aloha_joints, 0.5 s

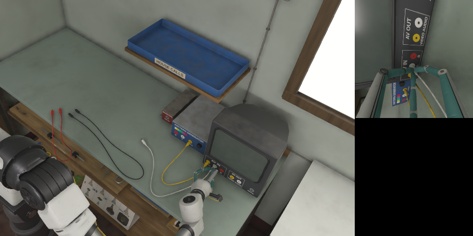R joints -8 47 -7 84 -73 11 -37, 627 -426 43, 90 17 -40, -43 37 -82, 3, tips 0 -6 197, 7 5 198, -9 3 198. Torso joints 395. Base. Camera -183 -690 1283, 58 34 -74, 57 -81 8
[-0.134, 0.824, -0.123, 1.462, -1.280, 0.190, -0.638, 0.02, 0.000, -0.006, 0.197, 0.007, 0.005, 0.198, -0.009, 0.003, 0.198, 0.395, 0.000, 0.000, 0.000]

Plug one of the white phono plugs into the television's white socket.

[-0.101, 0.832, -0.142, 1.446, -1.285, 0.189, -0.622, 0.00, 0.000, -0.005, 0.197, 0.001, 0.001, 0.196, 0.000, 0.000, 0.195, 0.395, 0.000, 0.000, 0.000]
